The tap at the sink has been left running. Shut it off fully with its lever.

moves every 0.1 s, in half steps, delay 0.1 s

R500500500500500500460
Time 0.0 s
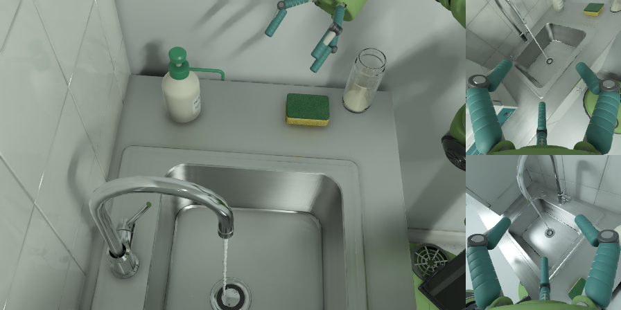C559 R529655389445547431418485555102e594622367 L596662278429546553559498581102e657699224

R495508493501502498460
R486518483503506495460
R474534468505510491460
R461548454507516488460
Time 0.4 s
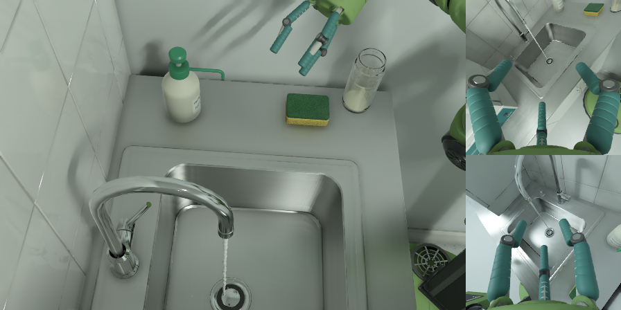C559 R528657387444548432419486557055e594622366 L596662278429546553559498581102e657699224

R450562441509520484461
R440570434510524481500
R436578429511524479500
R432580427511526479500
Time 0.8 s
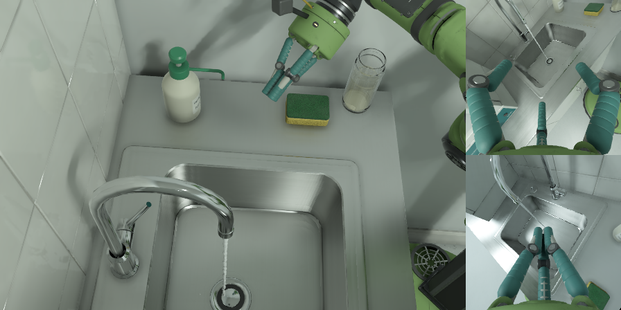C559 R519668377442557442425490566005e589627353 L596662278429546553559498581102e657699224

R432580427511526479500
R431580429510526478500
R430580431510526478500
R428578432511526479500
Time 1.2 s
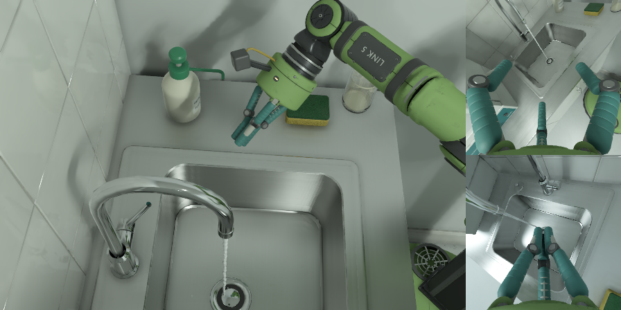C559 R506683364443569455435496576005e583637337 L596662278429546553559498581102e657699224

R424578434511526479500e475566446
R420576437511526479500
R421570444510526481500
R426562451509524482500
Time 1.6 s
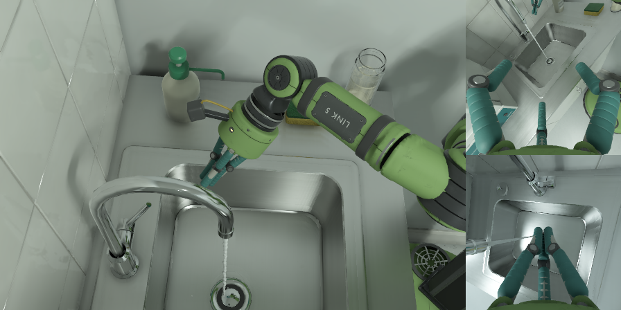C559 R493696353447579469448498585005e578649327 L596662278429546553559498581102e657699224

R434550462509520484500
R443538474507516488500
R456526485505512491500
R466518491503508495500
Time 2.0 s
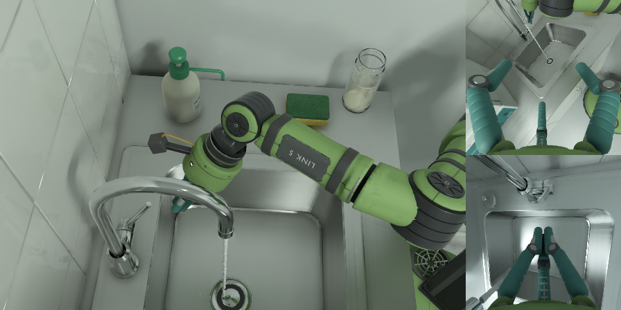C559 R481705347452585479458499591005e570659325 L595662278429546553559498581102e657699224

R480510496
R489504499
hold
hold
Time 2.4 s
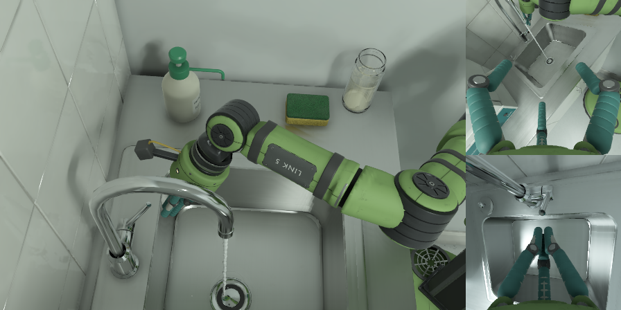C559 R477707346453587482461498592005e567662326 L595662278429546553559498581102e657699224

hold
R488502501
R477504501
R465506502
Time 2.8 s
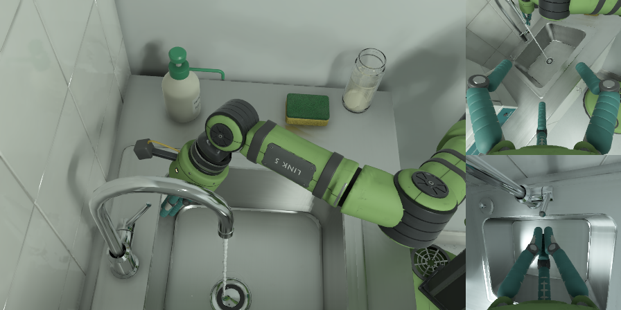C559 R476707346453586481461498592005e567662326 L596662278429546553559498581102e657699224

R460504503
R457498504
R457490504
R452486504
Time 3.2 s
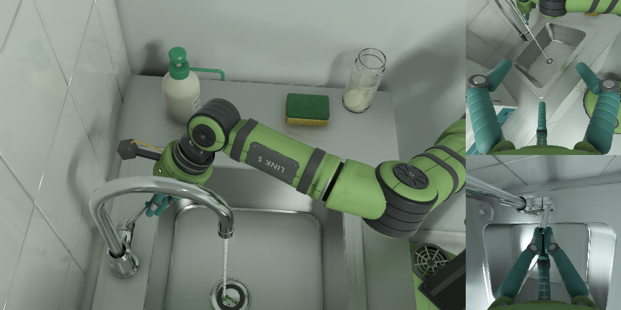C559 R470708346454587481460499592004e562664330 L596662278429546553559498581102e657699224

R449488502
R453492499
R459498501
R464502499
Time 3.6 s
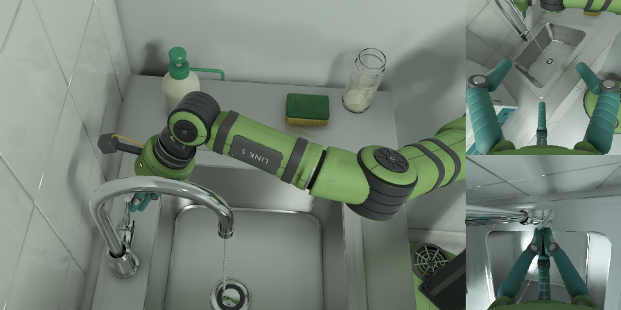C559 R463705347454587482460499592004e556665337 L596662278429546553559498581102e657699224

R469504499
R474504497
R479504498
hold
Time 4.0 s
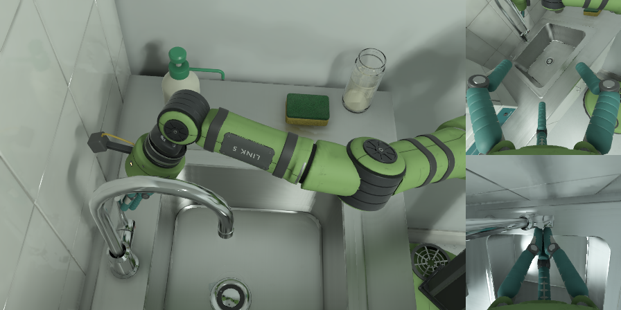C559 R460705347454587482460499592004e552667342 L597662278429546553559498581102e657699224

hold
hold
R494502499500500504509
R510500499500500504524
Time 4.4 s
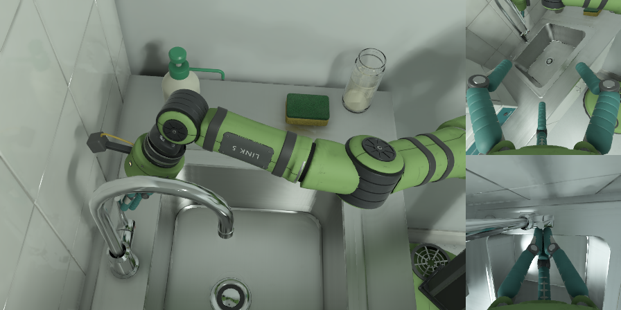C559 R460705347455587481460499592004e552667343 L597662278429546553559498581102e657699224

R539494503
R571484511500500500540
R599464523500500500540
R612450537500500500540
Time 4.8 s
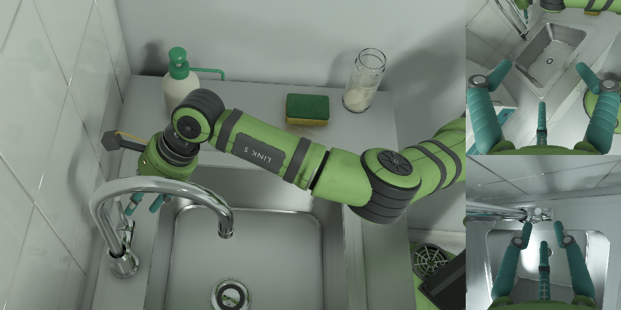C559 R467704348454587481460499592051e558664336 L595663278429547553559498580102e657699224

R609446550500500500538
R604444556e566442483
R591444555
R577448551
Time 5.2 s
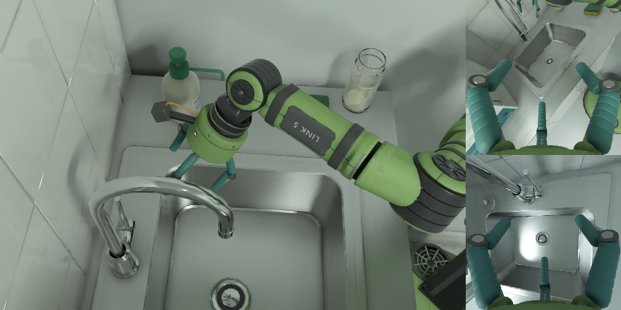C559 R486694356453586481461498592102e570655329 L595662278429546553559498580102e657699224

R559458543
R541468533
R522482519
hold
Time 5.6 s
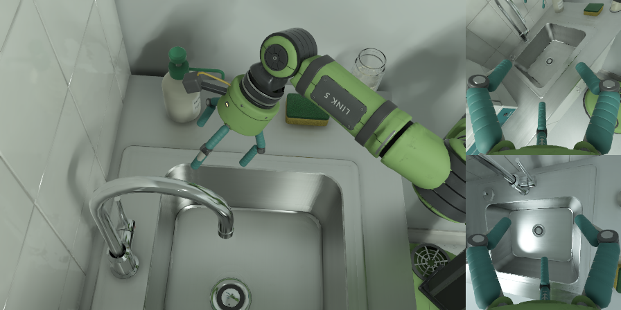C559 R496687364453586481460498592102e576648329 L596662278429546553559498580102e657699224

hold
R500500500
hold
hold
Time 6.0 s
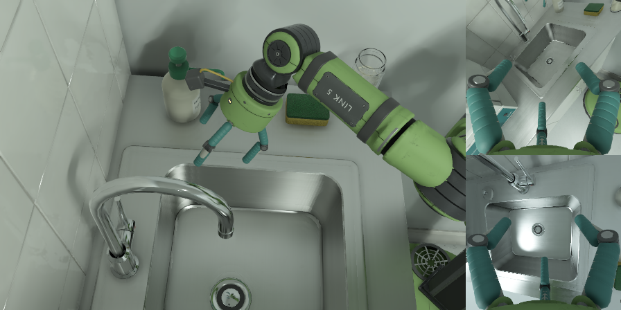C559 R497686364453586481460498592102e576647330 L596662278429546553559498580102e657699224

hold
hold
hold
hold
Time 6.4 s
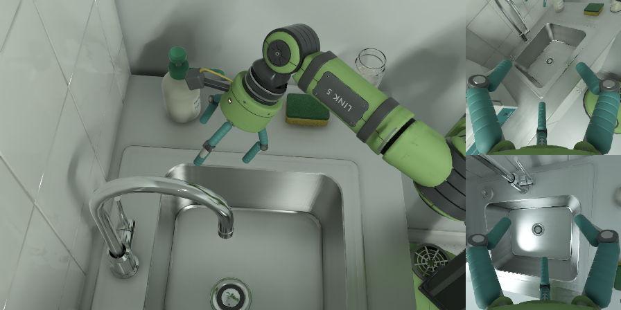C559 R497686364453586481460498592102e576647330 L596662278429546553559498581102e657699224

hold
hold
hold
hold
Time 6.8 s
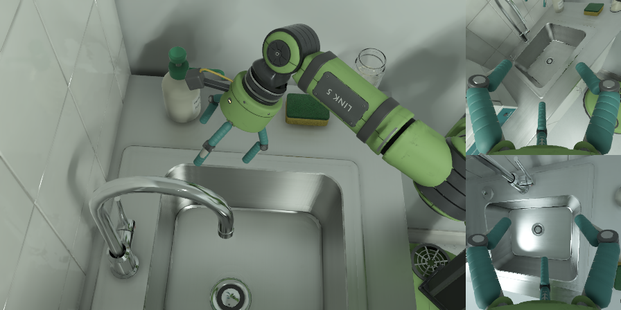C559 R497686364453586481460498592102e576647330 L596662278429546553559498581102e657699224

hold
hold
hold
hold
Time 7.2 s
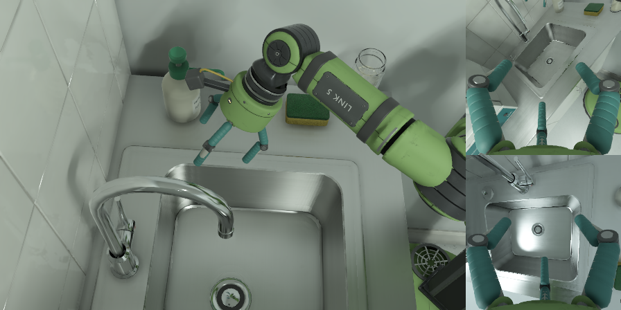C559 R497686364453586481460498592102e576647330 L596662278429546553559498581102e657699224

done
